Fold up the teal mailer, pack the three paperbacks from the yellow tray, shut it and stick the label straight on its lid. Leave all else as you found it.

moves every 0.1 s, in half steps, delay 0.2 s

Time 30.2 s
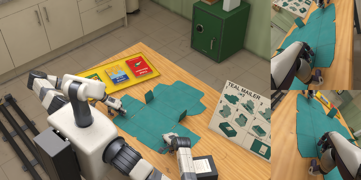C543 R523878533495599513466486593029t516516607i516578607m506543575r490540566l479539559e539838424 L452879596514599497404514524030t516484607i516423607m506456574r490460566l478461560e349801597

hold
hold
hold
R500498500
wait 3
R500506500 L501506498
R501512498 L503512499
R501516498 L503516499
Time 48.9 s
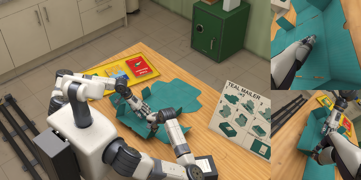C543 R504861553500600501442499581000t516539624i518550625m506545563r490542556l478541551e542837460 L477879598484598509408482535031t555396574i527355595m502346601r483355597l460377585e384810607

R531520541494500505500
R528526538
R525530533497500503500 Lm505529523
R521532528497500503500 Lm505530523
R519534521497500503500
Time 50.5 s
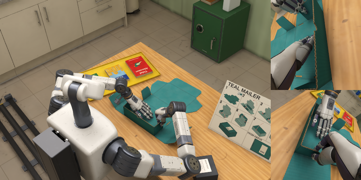C543 R514867566494600495442500581000t514539624i518551626m506545563r490543556l478542551e540836472 L477879598484598509408482535031t555396574i527355595m504346601r483355597l460377585e384810607

R486488485503500497500t501493500i499511500m500500502r500499501l500499501
R485478487503500497500t501480500i498524499m500499505r500499502l500500503
R494446494t501483500i498519499m500499503r500499505l500499504
R506418506501500498500t500491500i498511500m500499506r500499504l501497504
R531420529506500494500m500500506r500499507l501498505
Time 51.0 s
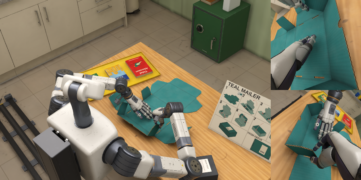C543 R511863562496600496442500581016t515525624i516567625m506544566r490542557l478542553e541836469 L477879598484598509408482535031t555396574i527355595m504346601r483355597l460377585e384810607

R554444549509500490500t500502500m500500506l500500503
R574472563512500487500i500499500m500500502r500499504l500500503
R583490570513500485500m500500502r500500502
R584500571514500483500
R584504571514500483500l501500501
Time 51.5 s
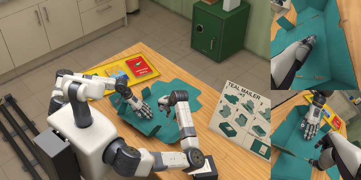C543 R525848574504600505442499581022t515521624i515573626m506543573r490540565l478539559e545827478 L477879598484598509408482535031t555396574i527355595m504346601r483355597l460377585e384810607

R578508565515500486500
R568514557512500487500
R546526540509500490500
R524534522
R510530509
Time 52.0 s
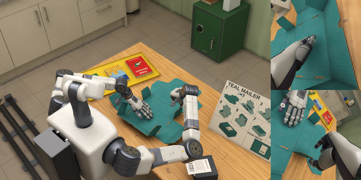C543 R542849588515598514441497581022t515521624i515573625m506543574r490541566l479539560e543823485 L477879598484598509408482535031t555396574i527355595m504346601r483355597l460377585e384810607

hold
R501504504
Lm504529522
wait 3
R499504504
Lm504528523
hold
hold
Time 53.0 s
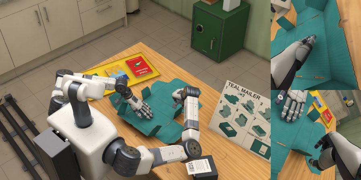C543 R544853589516597516441496581022t515521624i515573625m506543574r490541566l479539560e542824486 L477879598484598509408482535031t555396574i527355595m504346601r483355597l460377585e384810607

Lm504529523
Lm504529523
R501508504t500503500i500496500
R503518505t501514497i502485497m500500498r500500498l500500498 Lm504529523
R504530508t501505499i501494499m500501500r500499500l500500499 Lm504530523
R506540508500498500500t501515497i502485496m500500498r500500498l500500498
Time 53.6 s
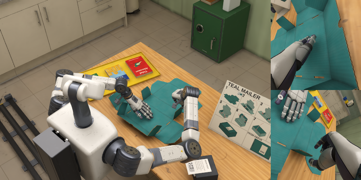C543 R543854589516597516441496581019t515523624i515571625m506543574r490541566l479539560e542824486 L477879598484598509408482535031t555396574i527355595m504346601r483355597l460377585e384810608

R504544508500496500500t500499501i500500501m500500501r500500501l500500501
R504540508t500507498i500492498m500500498r500501498l500500499
R504532508t499491502i498510502m500500502r500500502l500500502
R505526506l500500501
R503518505500498500500
